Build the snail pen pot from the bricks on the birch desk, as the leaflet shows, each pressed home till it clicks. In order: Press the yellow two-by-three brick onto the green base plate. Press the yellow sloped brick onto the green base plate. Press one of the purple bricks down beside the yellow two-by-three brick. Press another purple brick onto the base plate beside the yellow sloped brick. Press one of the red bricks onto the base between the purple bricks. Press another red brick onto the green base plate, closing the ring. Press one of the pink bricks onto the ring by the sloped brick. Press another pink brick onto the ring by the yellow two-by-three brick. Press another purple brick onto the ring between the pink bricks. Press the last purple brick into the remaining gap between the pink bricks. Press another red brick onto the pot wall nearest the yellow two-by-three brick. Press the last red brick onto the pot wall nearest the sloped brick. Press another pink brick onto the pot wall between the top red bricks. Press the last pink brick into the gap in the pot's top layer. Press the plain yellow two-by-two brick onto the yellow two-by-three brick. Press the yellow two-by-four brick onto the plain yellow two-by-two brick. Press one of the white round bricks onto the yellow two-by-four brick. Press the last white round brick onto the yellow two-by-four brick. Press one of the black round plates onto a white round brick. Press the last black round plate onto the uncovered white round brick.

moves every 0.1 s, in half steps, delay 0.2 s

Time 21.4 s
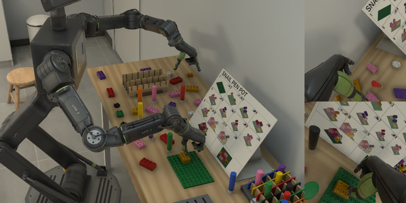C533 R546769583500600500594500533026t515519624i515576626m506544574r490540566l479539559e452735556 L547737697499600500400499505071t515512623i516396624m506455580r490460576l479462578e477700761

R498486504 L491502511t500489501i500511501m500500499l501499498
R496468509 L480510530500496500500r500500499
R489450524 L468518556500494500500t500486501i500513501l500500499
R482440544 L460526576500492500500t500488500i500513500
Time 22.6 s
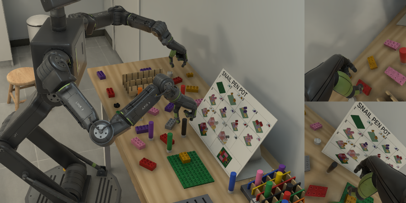C533 R537744606501600500594500533026t515519624i515576626m506544574r490540566l479539559e459731560 L539752735499600499400499491021t516479624i516429625m506456573r490460565l479461559e454703781

R489482519 L553532571500490500500
R494492508 L555528558501490498500
L547524541
L533522524501496498500
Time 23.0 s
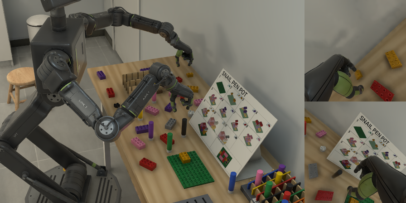C533 R534737614500600499594500533026t515519624i515576626m506544574r490540566l479539559e463730563 L549760753499600499401499483028t515483625i515424625m506456574r490460566l478461560e454705780

L518516513
L505506503
hold
hold
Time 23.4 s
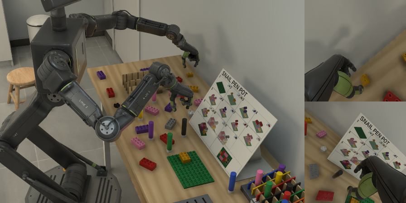C533 R534737614500600500594500533026t515519624i515576626m506544574r490540566l479539559e463730563 L557766760500600499402499480027t515483625i515424625m506456574r490460566l478461560e459708776

R499498497 L498498499
hold
hold
hold
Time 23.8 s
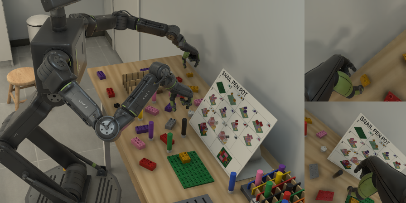C533 R534737614500600500594500533026t515519624i515576626m506544574r490540566l479539559e463730563 L557766760500600499402500480027t515483625i515424625m506456574r490460566l478461560e459708776

hold
L499494497
R497498497
L499496497
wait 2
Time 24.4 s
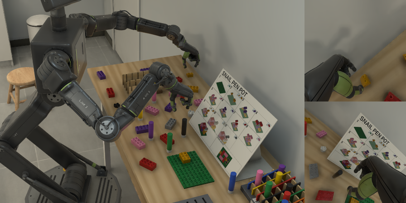C533 R534737613500600500594500533026t515519624i515576626m506544574r490540566l479539559e463730563 L558766760500600499402500480027t515483625i515424625m506456574r490460566l478461560e459708776

L496486498
L496478498502498501500
L496492498
L496510498
L496512498
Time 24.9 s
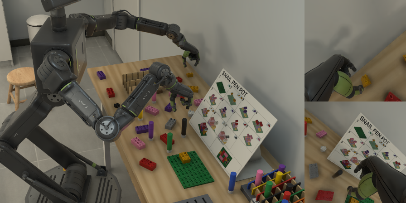C533 R534737613500600500594500533026t515519624i515576626m506544574r490540566l479539559e463730563 L557764760500600500402500479027t515483625i515424625m506456574r490460566l478461560e459707776

hold
hold
hold
L499522497501500498500
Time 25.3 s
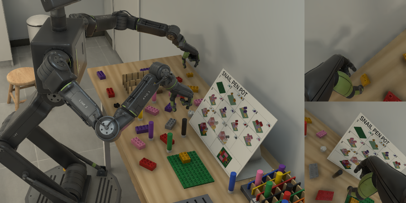C533 R534737613500600500594500533026t515519624i515576626m506544574r490540566l479539559e463730563 L557766760500600500402500479027t515483625i515424625m506456574r490460566l478461560e459708776

L501546494499502497500e506514492
L500548496
L499534497
L498518499
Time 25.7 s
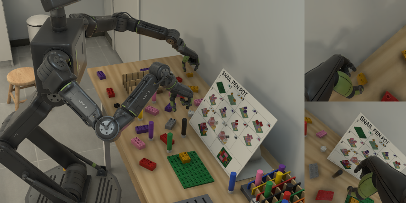C533 R534737613500600500594500533026t515519624i515576626m506544574r490540566l479539559e463730563 L557773759500600500402500480027t515483625i515424625m506456574r490460566l478461560e460710775

hold
hold
hold
L497496497502500501500t500493499i500504500
hold
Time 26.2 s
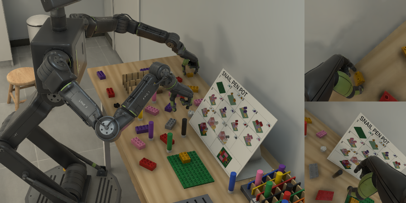C533 R534737613500600500594500533026t515519624i515576626m506544574r490540566l479539559e463730563 L557776759501600500402500480027t515483625i515424625m506456574r490460566l478461560e460712775

Lt500494500i500504500
Lt500497500i500504500
Lt500497500i500504500
Lt500496500i500504500
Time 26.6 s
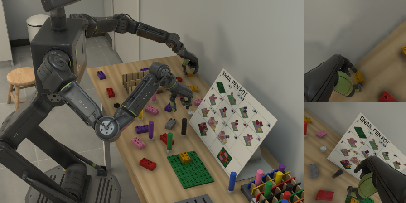C533 R534737613500600500594500533026t515519624i515576626m506544574r490540566l479539559e463730563 L557776759500600500402500480019t515476624i515428625m506456574r490460566l478461560e460712774

Li500504500
Lt500497499
Lt501488497i502513497m500500497r500500498l501500498
Lt502479493i503522493r500500497
L497494497500502500500t502478493i503523492m500500497r500500497l501500497
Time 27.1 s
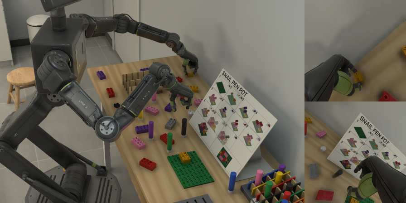C533 R534737613500600500594500533026t515519624i515576626m506544574r490540566l479539559e463730563 L557776759500600500402500480015t515474624i515431626m506456574r490460566l478461560e460711774

L492474488500510500500t502476492i503523492m500500497r500500497
L487454476500522500500m500500497r500500497l501500497
L478452457500540500500m500500497r500500497
L469460437500558500500t502477493m500500497r500500497l500500498
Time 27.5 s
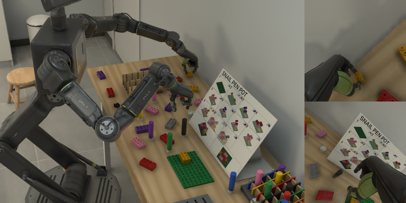C533 R534737613500600500594500533026t515519624i515576626m506544574r490540566l479539559e463730563 L557773757500600500401500485013t515473624i515432625m506456570r490460562l479461556e460711775

L466466430500564500500m500500497r500500497l500500498
L466468430500566500500
L465468427498568499500m500500497r500499498l500499498
L465466429497566501500e509494495
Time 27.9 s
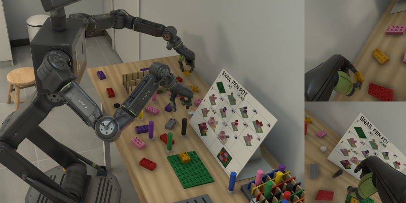C533 R534737613500600500594500533026t515519624i515576626m506544574r490540566l479539559e463730563 L550765744500600501404500527013t515473624i515432625m506456566r490460559l479461553e456708779

L465466429499566502500e516494490
L465468427500566500500m500499499r499499499l500499499e522494486
L465468427500568500500e527502479
L466468430499566502500e535504472
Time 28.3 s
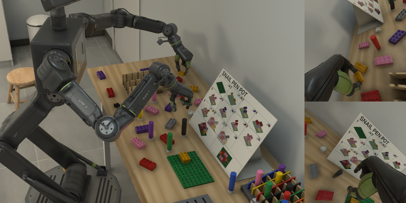C533 R534737613500600500594500533026t515519624i515576626m506544574r490540566l479539559e463729563 L543758729501600501429500570013t515473624i515432625m506456563r491460557l479460552e457706778

R498498499 L466468430499566502500r500498499l500499499e539502467
L466468430499566502500e542502462
L465468427499566502500e544500456
L465468427499566502500e547496451
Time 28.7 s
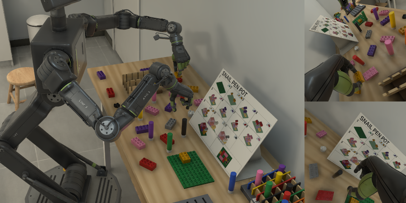C533 R534737613500600500594500533026t515519624i515576626m506544574r490540566l479539559e463730563 L536752714501600501472500596014t515473624i515432625m506455563r490458556l478458551e464706773

L466468431500566500500e548492447
L466468431500564500500
L465468429499564502500
L466468430499564502500
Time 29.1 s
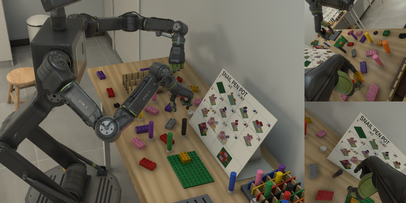C533 R534737613500600500594500533026t515519624i515576626m506544574r490540566l479539559e463730563 L529745698501600500522500598014t515473624i515432625m506455563r490457556l478458551e474705763

L471472438500558500500
L472476445500552500500
L477480459500540500500
L484486473500526500500e516486465
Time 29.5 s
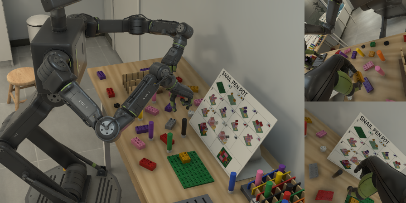C533 R534737613500600500594500533026t515519624i515576626m506544574r490540566l479539559e463730563 L522739684500600500563500577014t515473624i515432625m506455563r490457556l478458551e483703749

L491492487500514500500
hold
hold
hold
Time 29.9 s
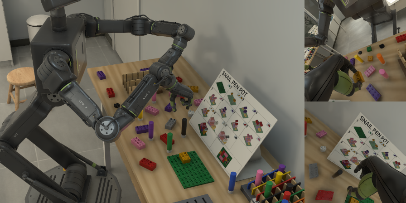C533 R534737613500600500594500533026t515519624i515576626m506544574r490540566l479539559e463730563 L519737678500600500576500565014t515473624i515432625m506455563r490457556l478458551e487701741

hold
hold
L497500503
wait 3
B501498498
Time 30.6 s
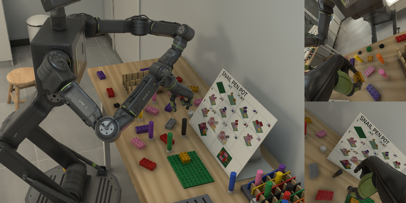C533 R534737613500600500594500533026t515519624i515576626m506544574r490540566l479539559e463730563 L519737679500600500576500565014t515473624i515432625m506455563r490457556l478458551e487701742

B505492494
B511483487
B517473480
Lt501477492i504523492 B521464474
R500500491502500501500 B525458469
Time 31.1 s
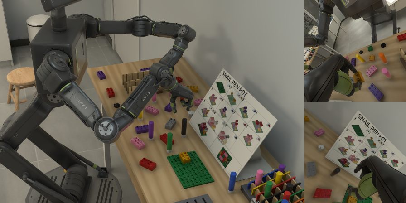C533 R534736608500600499595500531026t515519624i515576626m506544574r490540566l479539559e463730558 L521737674500600499577500564014t515473624i515432625m506455563r490457556l478458551e490701736

B528453465
B531447461
R497498501 B532444460
B533443459
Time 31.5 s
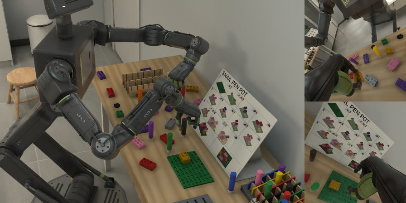C533 R539737576500600500598500522026t515519624i515576626m506544574r490540566l479539559e463729534 L532737643500600500583500556014t514473624i515432625m506455563r490457556l478458551e507701709

B533443458
B533444459
B531448462
L498498504500500500500 B528453465
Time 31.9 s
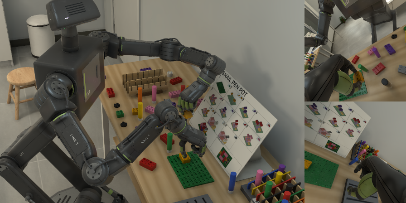C533 R540737533500600500600500510026t515519624i515576626m506544574r490540566l479539559e459730501 L541737601500600500589500545014t514473624i515432625m506455563r490457556l478458551e524701669

B524459470
B520466475
B515475481
B510483487
